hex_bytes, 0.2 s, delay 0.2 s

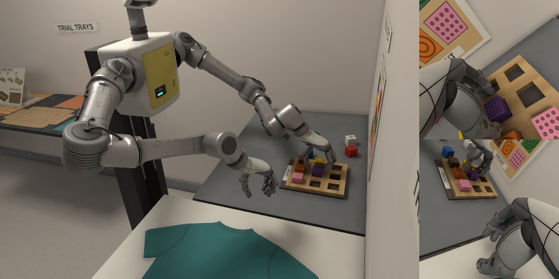R 83 616 785, -2 100 1, 96 1 27, 38, tips 14 24 134, 25 78 136, 7 78 136, -11 79 131. L 341 692 999, 2 100 -1, -91 2 41, 49, tips 13 -18 134, 25 -83 135, 6 -84 135, -11 -84 131. Base. Camera 1528, -5 47 88, 99 11 0

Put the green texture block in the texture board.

800800800800800800A1580080080080080080080080080080080080069B82E7A68048066F8853800800800800800800800800800800800800800800800
